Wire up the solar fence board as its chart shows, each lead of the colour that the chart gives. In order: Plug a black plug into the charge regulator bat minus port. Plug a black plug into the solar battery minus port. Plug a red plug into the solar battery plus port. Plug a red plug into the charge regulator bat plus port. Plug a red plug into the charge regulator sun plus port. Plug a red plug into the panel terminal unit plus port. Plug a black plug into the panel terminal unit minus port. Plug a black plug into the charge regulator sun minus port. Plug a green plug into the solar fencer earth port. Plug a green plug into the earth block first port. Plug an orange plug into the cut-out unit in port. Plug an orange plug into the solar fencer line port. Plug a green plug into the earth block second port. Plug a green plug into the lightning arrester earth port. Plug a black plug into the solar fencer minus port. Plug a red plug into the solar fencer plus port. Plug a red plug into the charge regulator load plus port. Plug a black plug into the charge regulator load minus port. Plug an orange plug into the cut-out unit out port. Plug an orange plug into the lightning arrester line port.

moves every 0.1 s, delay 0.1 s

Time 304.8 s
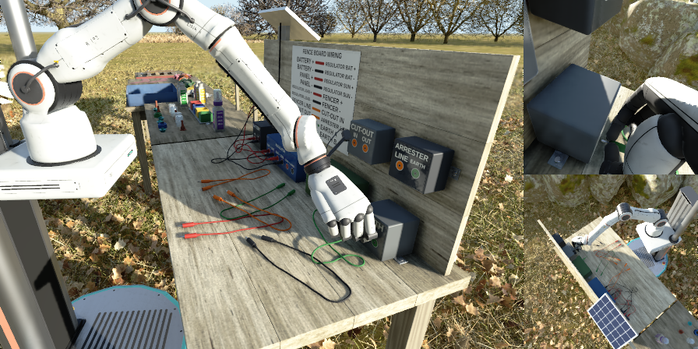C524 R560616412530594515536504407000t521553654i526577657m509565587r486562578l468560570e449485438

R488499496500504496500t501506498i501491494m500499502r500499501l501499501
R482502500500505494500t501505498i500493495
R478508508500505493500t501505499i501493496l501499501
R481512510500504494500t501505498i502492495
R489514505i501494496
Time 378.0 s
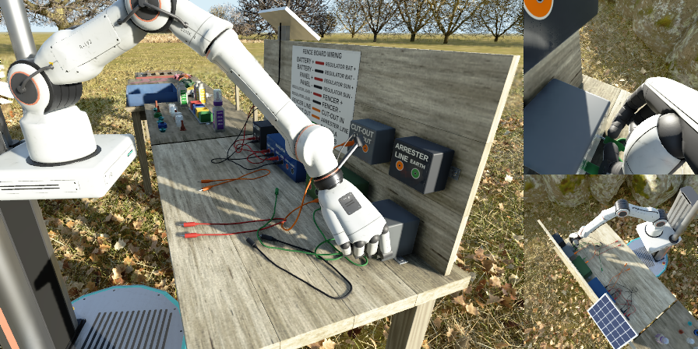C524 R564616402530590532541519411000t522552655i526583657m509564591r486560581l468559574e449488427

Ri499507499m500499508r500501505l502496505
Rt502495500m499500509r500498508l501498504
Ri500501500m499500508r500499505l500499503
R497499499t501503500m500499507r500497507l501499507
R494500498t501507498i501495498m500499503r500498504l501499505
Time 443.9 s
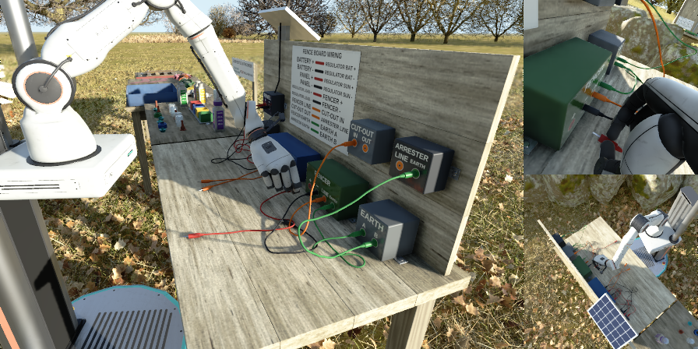C524 R526617472530596501537489408000t528553655i527578656m509565588r486562579l469560572e436475475

R515498505
R510499504t501513494i501489494
R507498503t501512494i501490494
R505499502i501491495
R504499501
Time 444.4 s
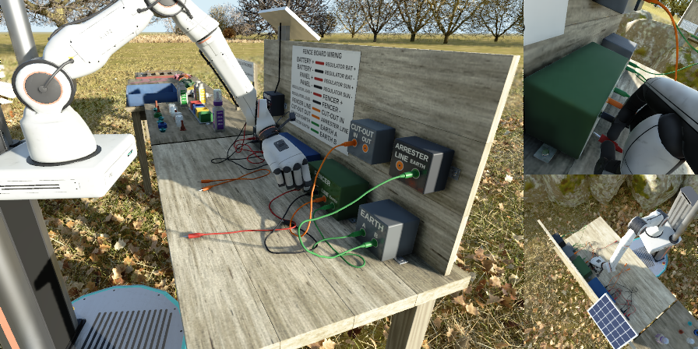C524 R533616475528596501538490408000t528553655i526578656m509565588r486562579l469560572e439479475

R504499500
R503498500t502514493i503488494
Rt502517492i503486492
Rt503519490i503483490
Rt503521488i503481487
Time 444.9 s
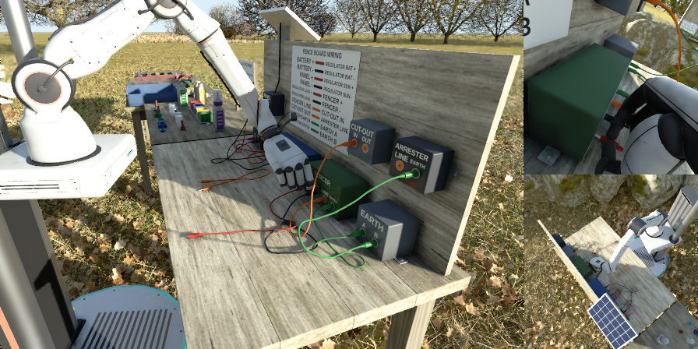C524 R534617475528596501538489408000t527553655i527578657m509565588r486562579l469560572e439480476

Rt504524486i504477485
R501498501501500498500
R500498500501500497500i505478486
R500498500
R502498501
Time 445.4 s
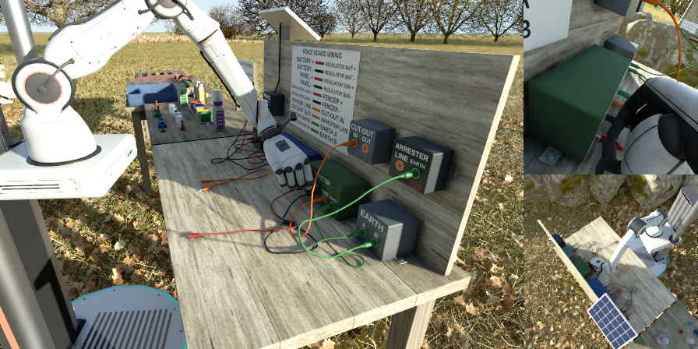C524 R535617476530595501538489408000t527553655i526578656m509565588r486562579l469560572e439480476

R503498501
R504498501
R506498502
R507497503
hold
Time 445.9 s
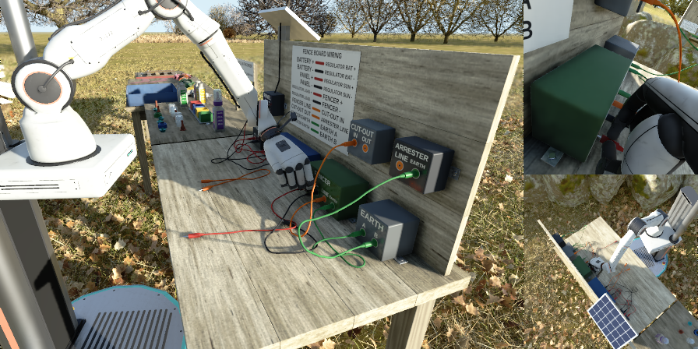C524 R535617476530595501538489408000t526554655i526578657m509565588r486562579l469560572e439480476

hold
hold
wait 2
R506498502
R507498502
R507498502
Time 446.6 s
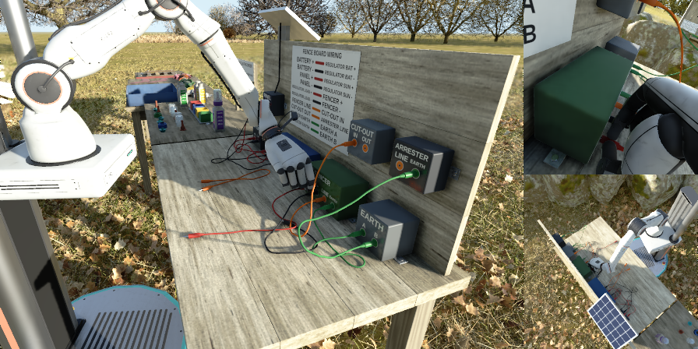C524 R537616476531595501538489408000t526554655i526578657m509565588r486562579l469560572e440481476

R506498501
R507498502
R508498502t502524486i505477485
R508497503
R507496504
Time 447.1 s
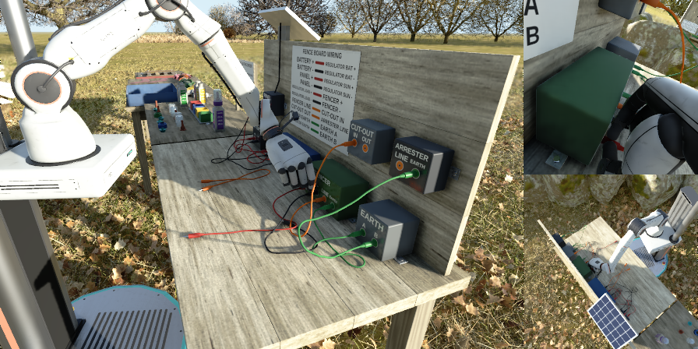C524 R537616476530595501538489408000t524554654i526578657m509565588r486562579l469560572e440481476

R506498502
R507500500
hold
R506499501
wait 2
R503499501
R501499501
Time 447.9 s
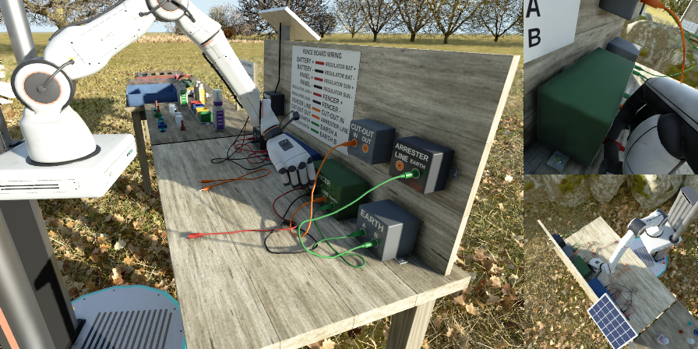C524 R538616477531595501538489408000t523554654i526578657m509565588r486562579l469560572e440482476

R499500500
R497500499
hold
R497499499
hold
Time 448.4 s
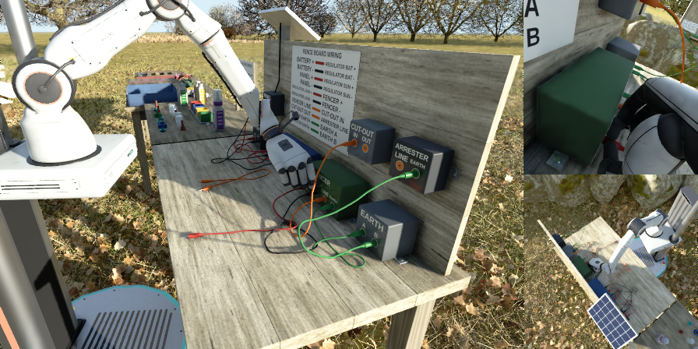C524 R537616477531595501538489408000t524554654i526578657m509565588r486562579l469560572e440481476

hold
R500499500t503518490i504482489
R502499500t501506497i501493497
Rt500499500i500501500
R500500500t500499500
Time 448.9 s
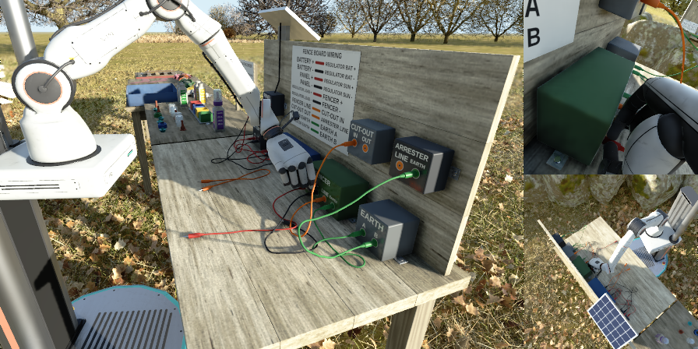C524 R537616477530595501538489408000t523553654i526578657m509565588r486562579l469560572e440481476

R500500500t501498500i500502500
Rt501497500i500502500
Rt500494500i499507500m500499503r500499502l500499502
Rt500493500i499509499m500498509
Rt500496500m500497510r500497508l501497507
Ri499505500m500498511r500498505l501498504
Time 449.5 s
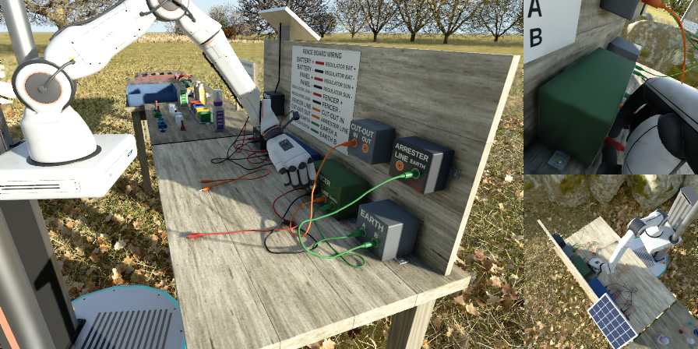C524 R538616477531595501538489408006t524547654i525586656m509563592r486561581l468559573e440481476

Rm500500508r500498509l501498508
Rm500500503r500498507
Ri500500501m500501503r500499506l501499506
Ri500498500l501500502
R497495498r500500501l501500501
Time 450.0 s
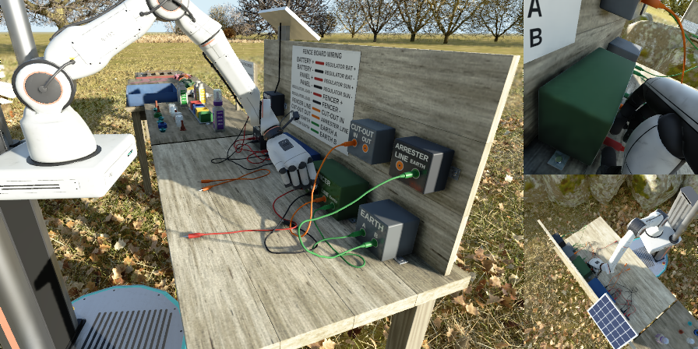C524 R538616477531595501538489408010t524545654i525591657m509562603r486557592l469556583e440481476

R494486497i500497500r500500501
R493482497499496498500l500500501
R494486497497490495500i500499500
R494492497496486493500
R494493497497484493500
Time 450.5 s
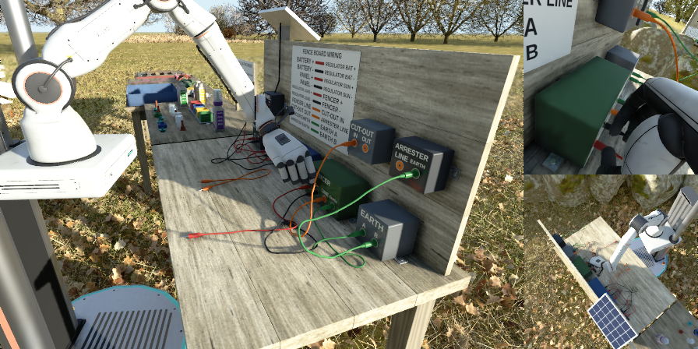C524 R536611476534594501544486411008t524545654i525588657m509562605r486557594l470555585e436476475

R493493497498483493500
R493493497498483493500
R492494497499484493500
R492494497499484494500
R491494497500483495500
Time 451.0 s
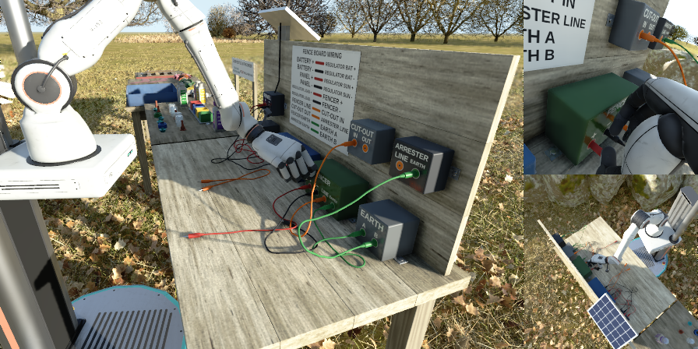C524 R533607475544589509567474430008t524545654i525588657m509562605r486557594l470556585e433470470

R492493497501483495500
R491494496501483496500
R490494496501483497500
R490494496502482497500
R489494496502482498500
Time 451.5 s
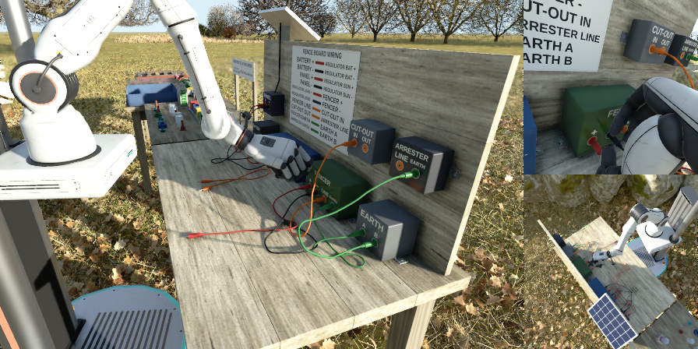C524 R529604475546586523583468455008t524545654i525588657m509562605r486557594l470556585e432466461

R489494495502482499500
R489494495502482500500
R488494495502482500500
R488494495502482500500
R488494494502482501500
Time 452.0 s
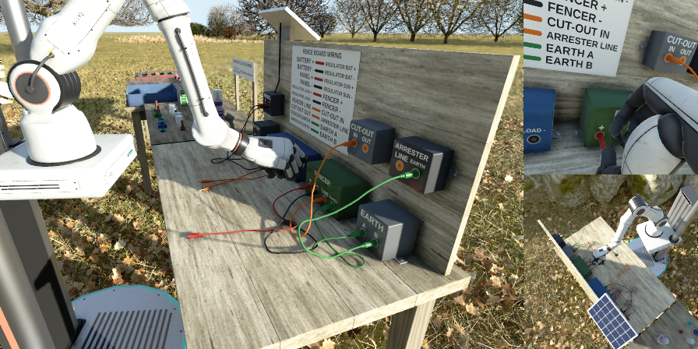C524 R522601475537585539593467484008t524545654i525588657m509562605r486557594l470556585e432463448

R488494493501482502500
R490495494501486502500
hold
hold
hold
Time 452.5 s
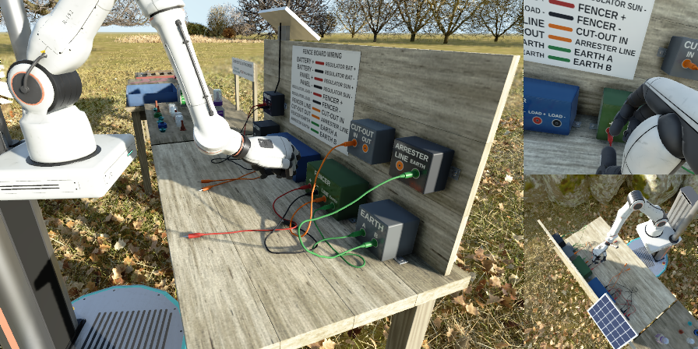C524 R516599473523585548595470508008t524545654i525588657m509562605r486557594l470556585e431462439

hold
R494496497500492501500
R488494494499485502500
R485494492499482502500
R484495492500482503500
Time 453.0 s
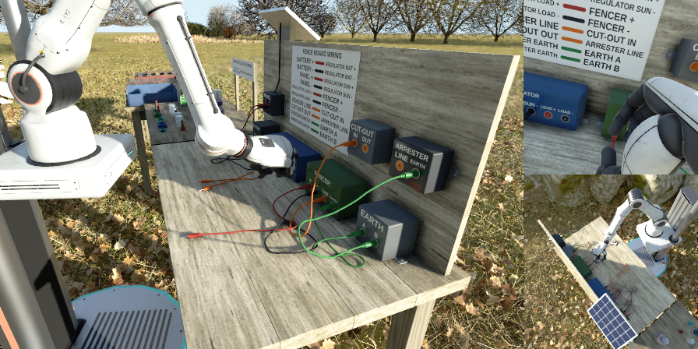C524 R513598472515585550593471522008t524545654i525588657m509562605r486557594l470556585e430462436

R484495491499482503500
R483495490498482503500
R483495489498482503500
R482496488498481503500
R482497487498482504500
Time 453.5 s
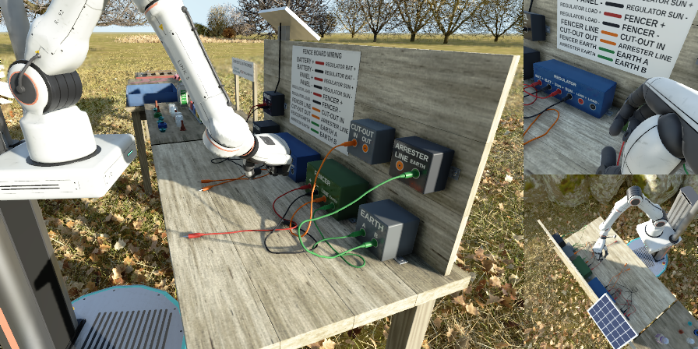C524 R502596467493587549582477553008t524545654i525588657m509562605r486557594l470556585e429462429

R482497486497482503500
R482497484497481503500
R481499483497482503500
R481501481496482503500
R481502480496482502500
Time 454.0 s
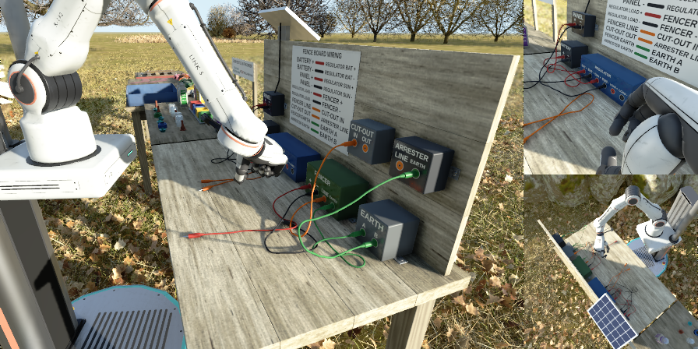C524 R491596458474589538560484578008t524545654i525588657m509562605r486557594l470556585e431465425

R481503478496481502500
R480505477496481502500
R481507475496482501500
R481509473496482501500
R481512472496481501500
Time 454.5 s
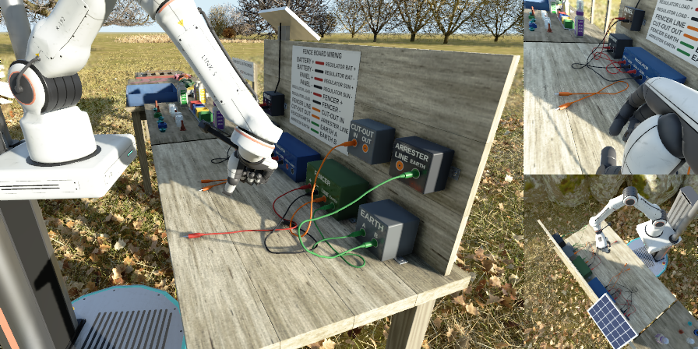C524 R480599445462590521531492595008t524545654i525588657m509562605r486557594l470556585e434469422

R482515471496481501500
R482519470496482500500
R483522470496482500500
R486519475496485500500
R490515482497489500500
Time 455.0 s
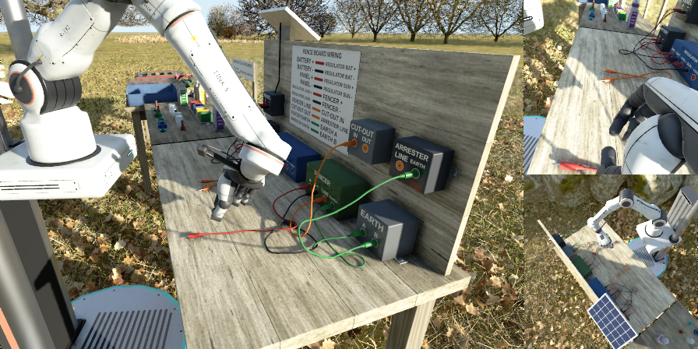C524 R470610428457590501499498600008t524545654i525588657m509562605r486557594l470556585e439476419

R494507491
R498502497499498499500
R500499500
hold
hold
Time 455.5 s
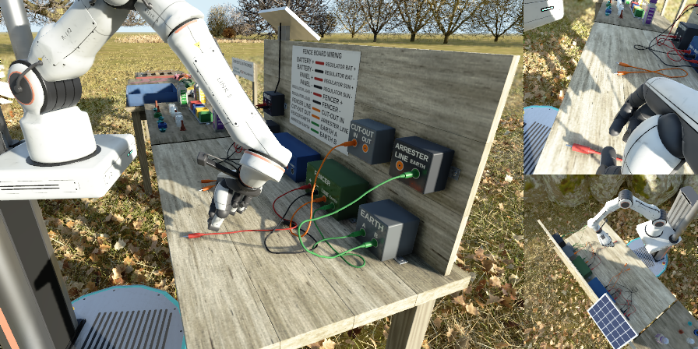C524 R468613424458591496491500600008t524545654i525588657m509562605r486557594l470556585e440478418

hold
R499500501
hold
R499499501
hold
hold
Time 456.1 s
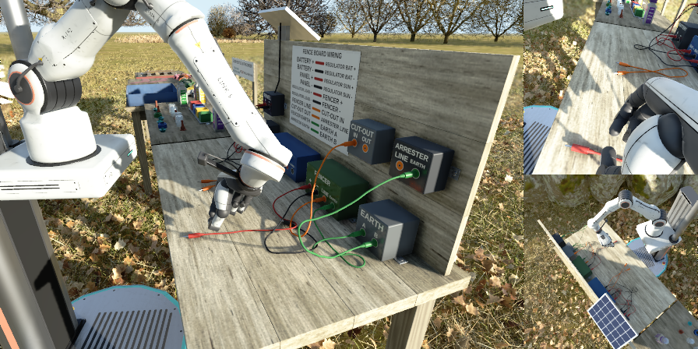C524 R469613424458591496491500600008t524545654i525588657m509562605r486557594l470556585e440478418

hold
R488504497500499500500
R477510495
R473516494500498500500
R475520495500498500500
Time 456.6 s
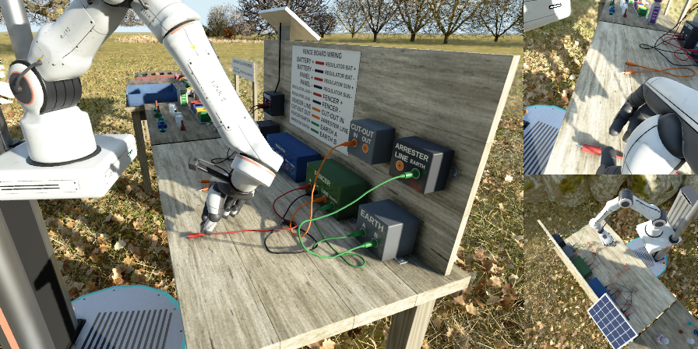C524 R462616423458591496490500600008t524545654i525588657m509562605r486557594l470556585e440477417

R485519497
R494515499500499500500
R499509500
R500505500
hold
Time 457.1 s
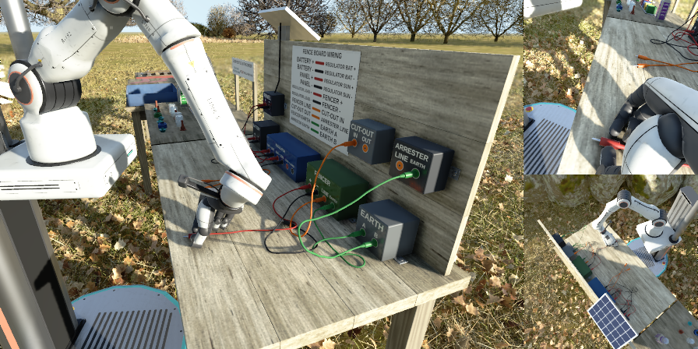C524 R457624422458590495488500599008t524546654i525588656m509562605r486557594l470556585e441481415

R499502500
hold
Rt500499501
Rt500501501i500498501
Rt499504501i500496501
hold
Ri500496501
Rt499503500i500496500
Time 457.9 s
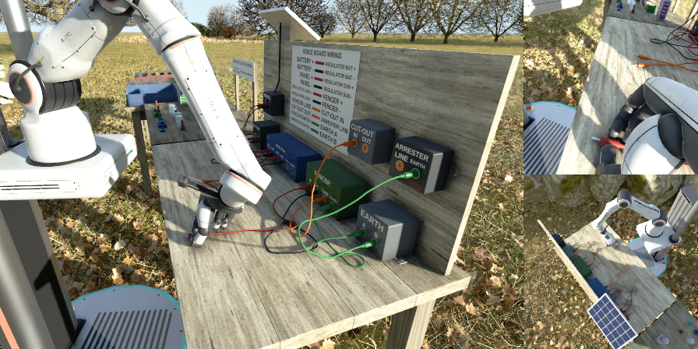C524 R457624422458591495488500599004t525548654i525584656m509562605r486557594l470556585e441481415

Ri500495500
Rt499503500i500496500
Rt499503501i500496501
Rt499500500i500499500
Rt500502499i501498499m499500498r500500497l501500498
Rt500504498i501496497m500499495r500500496l501501496
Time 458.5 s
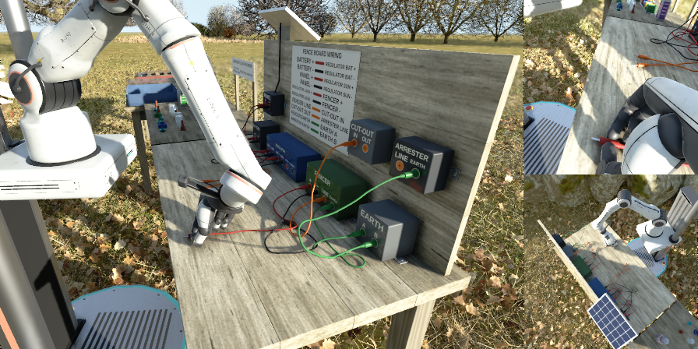C524 R457624422458591495488500599000t525551654i526579657m509562605r486557594l470556585e441481415

Rr500500496
Rt499505498i500495498m500500495r500500496l501501496
Rm500500495r500500496l501501497
Rt500505499r500500496l501501497
Rm500500496r500501496l500501497
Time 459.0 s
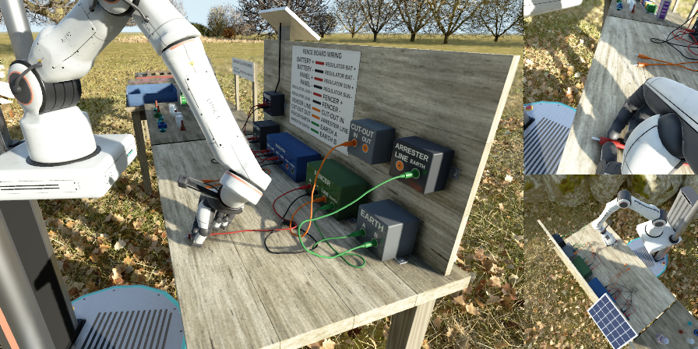C524 R457624422458591495488500599000t525551653i526578656m509562598r486557588l470557579e441481415

Rm500500496r499501496l500500497
Rt500508497i501493497m500500496r499501496l500501497
R498500501t501515494i503486493m500501498r499502498l500501498
R498497501t502523488i504479487m500502499r500502498
R499493501t503524487i505479486m500502498r500502498l500500499
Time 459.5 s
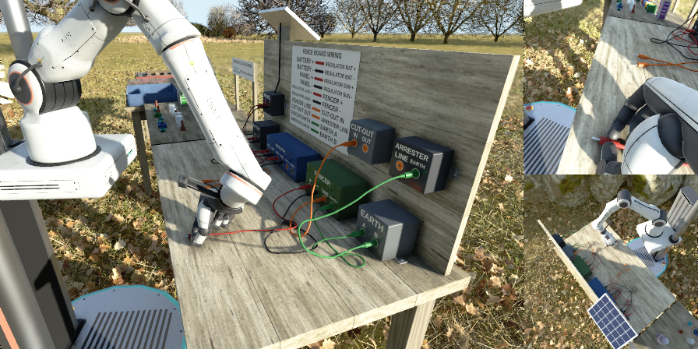C524 R457624422458591495488500599000t525552654i526578656m509562592r486558582l469559575e441481415

R499487501500501500500t502523488i503479487r500502498l500500498
R497477506502505499500t502519490i503482490m500501496r500501497l500501497
R494470514504510499500t502515493i503486493m500501496r499501497
R492469525505514499500t501512494i502488494r499501497l500501498
R492474536506517499500t501515492i502486492m499500500r499501499
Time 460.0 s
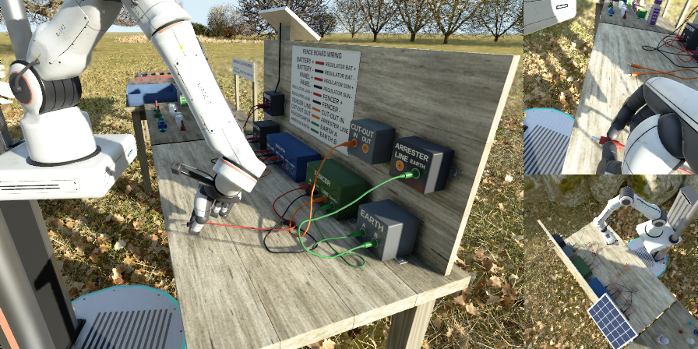C524 R456615425459591500496498600000t525553654i527578656m509565588r486561579l469560572e436473416

R495480541506518498500t502518491i502483490m500500501l501500501
R498484541505518498500t503520489i504481488m500499502r500500501
R502488541504519498500t503522488i504479487
R505491540504519498500t504525486i503477485
R507493537503518499500
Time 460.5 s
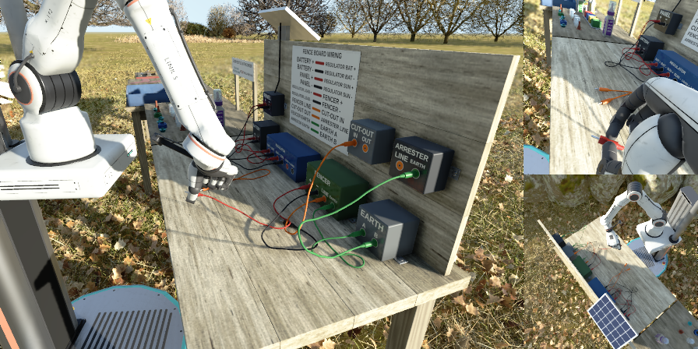C524 R456604447466592520528490596000t525553654i527578656m509564588r485561579l469560572e425461422

R508495536502519499500
R509496534501519499500t504525485
R510497532501519499500
R510498529500519499500
R510499528500519499500
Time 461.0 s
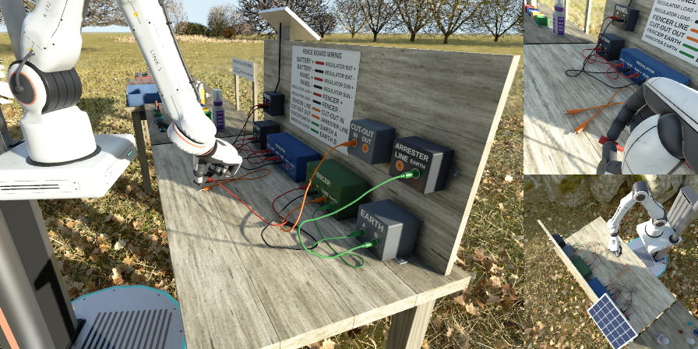C524 R462602467476592531558488581000t525553655i526577656m509564589r485561579l469560572e420455430

R511500527500519500500
R511500525499519500500
R511500523499518500500
R510501522499518501500
R511502521499519501500
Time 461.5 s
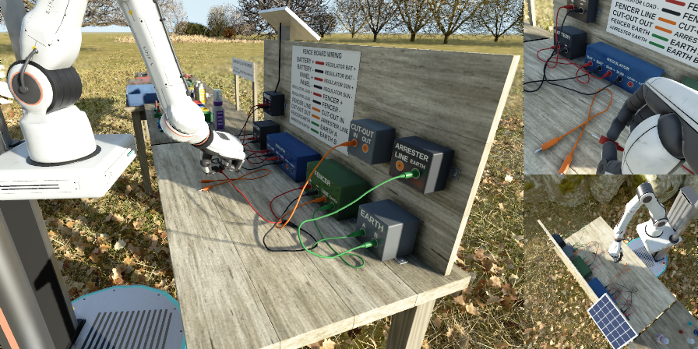C524 R469602481486592536582490556000t525553655i526577656m509564589r485561579l469560572e416452439

R511502519499519501500
R511503518499518502500
R510503516500517502500
R506502510500511501500
hold
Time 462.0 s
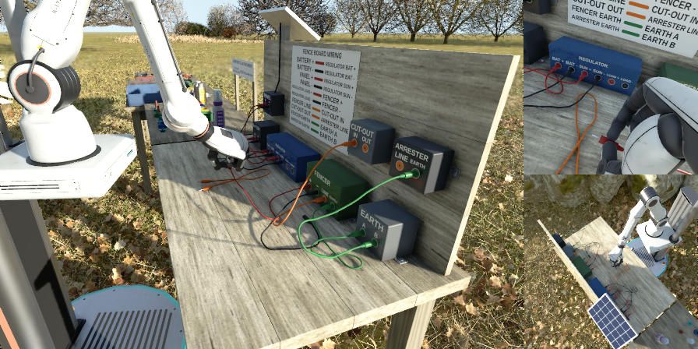C524 R476604492494592538597495526000t525553655i526577656m509564589r485561579l469560572e414451449

Rt504523486i505479487
Rt503519489i503483490m500501499r500501499l500500499
R500499501500501499500t503515492i503487493m500501497r500502498l500501498
R504501505500507500500t502512494i501490495m500501498r500501498l500500499
R509503511500514502500i499490494m500500501r499500500
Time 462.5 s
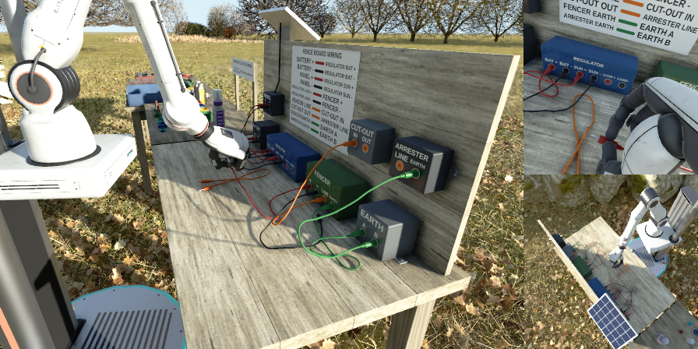C524 R477604493496592538597495522000t526553655i529577657m509565587r486562578l468560571e414451451

R511504513500517503500t502513493i501489493r500499501l501499501
R511504513500518503500t502516492i502486492
R510503512500517503500t503518490i503484490l501500501
R510504511500517502500t503521489i504482489
R510504510500517502500t504523487i505480487
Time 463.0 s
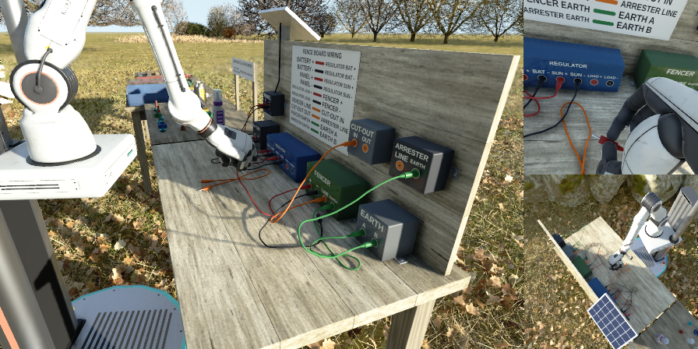C524 R483606499502592539600501492000t525553655i526578657m509565588r486561579l468560571e414452459

R509504509500517502500t504525485i505478485
R510503509500516502500
R509504508500516502500
R509504507501516502500
R509504507501516502500
